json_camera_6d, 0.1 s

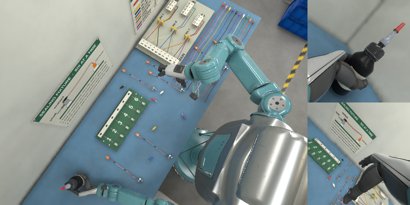R 79 -100 833, 0 20 98, -88 -46 10, 96, tips 15 -12 123, 21 106 124, 4 106 125. L -413 396 1016, -68 -71 20, 74 -66 14, 52, tips 16 -20 124, 21 -99 126, 5 -75 126. Base. Camera 1139, 0 -20 -98
{"right": {"position": [0.079, -0.100, 0.833], "rotation": [-0.474, 0.863, -0.176, -0.881, -0.464, 0.097], "gripper": 0.096, "thumb": [0.015, -0.012, 0.123], "index": [0.021, 0.106, 0.124], "middle": [0.004, 0.106, 0.125]}, "left": {"position": [-0.413, 0.396, 1.016], "rotation": [-0.036, -0.245, -0.969, 0.737, -0.661, 0.140], "gripper": 0.052, "thumb": [0.016, -0.020, 0.124], "index": [0.021, -0.099, 0.126], "middle": [0.005, -0.075, 0.126]}, "base": [0.000, 0.000, 0.000]}

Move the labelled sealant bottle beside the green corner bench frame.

{"right": {"position": [0.079, -0.100, 0.833], "rotation": [-0.474, 0.863, -0.176, -0.881, -0.464, 0.097], "gripper": 0.096, "thumb": [0.015, -0.012, 0.123], "index": [0.021, 0.106, 0.124], "middle": [0.004, 0.106, 0.125]}, "left": {"position": [-0.413, 0.396, 1.017], "rotation": [-0.038, -0.244, -0.969, 0.738, -0.661, 0.137], "gripper": 0.054, "thumb": [0.016, -0.019, 0.124], "index": [0.021, -0.100, 0.126], "middle": [0.005, -0.076, 0.126]}, "base": [0.000, 0.000, 0.000]}
